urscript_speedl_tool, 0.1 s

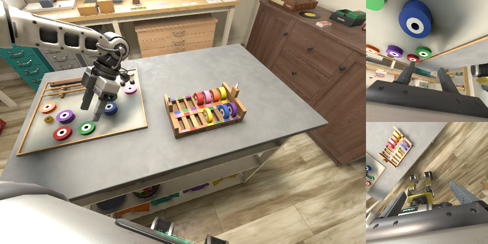R 225 -45 133, 0 100 0, 96 0 -27, 110. L -286 351 316, -48 71 -52, 72 -2 -69, 60. Base. Head 16 52. Camera 429, 0 79 62, 100 0 0

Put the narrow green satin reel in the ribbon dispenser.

speedl(in_tool([0.000, 0.000, 0.000, 0.00, 0.00, 0.00]), a=5) # right
rq_move(0) # right
speedl(in_tool([0.002, -0.032, 0.052, 0.02, -0.10, -0.04]), a=5) # left
rq_move(117) # left
set_base([0.000, 0.000, 0.00])
set_head([0.00, 0.00])
